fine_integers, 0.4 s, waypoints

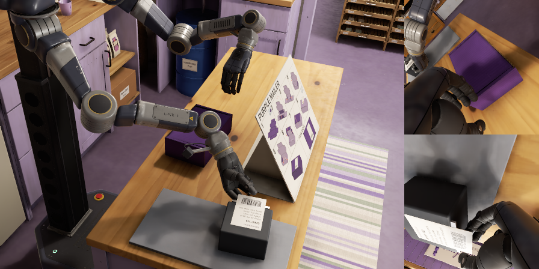R 754 -291 987, 87 -49 0, 0 0 -100, 24, tips 15 27 125, 24 66 126, 6 66 125, -10 40 66, -22 39 60. L 551 156 1042, 0 0 -100, 17 99 0, 30, tips 15 -24 124, 21 -69 125, 4 -69 125, -13 -70 122, -27 -72 109. Base. Camera 897 -1153 1810, -26 77 -59, 94 35 4
75433,-29092,98719,-9233,15729,-15782,2438,1504,2692,12462,2359,6620,12558,607,6639,12548,-987,3984,6613,-2174,3870,5994,55065,15558,104229,-2681,-31295,77,2969,1529,-2443,12426,2105,-6887,12488,410,-6938,12546,-1270,-6997,12185,-2740,-7186,10920,0,0,0

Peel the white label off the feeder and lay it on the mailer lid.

75463,-29077,98675,-9242,15733,-15779,754,1513,3553,12466,2365,5638,12571,606,5672,12558,-990,3975,6608,-2155,3870,6001,55111,15560,104209,-2681,-31289,78,2977,1531,-2497,12422,2103,-6895,12486,411,-6880,12488,-1273,-6991,12188,-2738,-7157,10917,-17,5,0
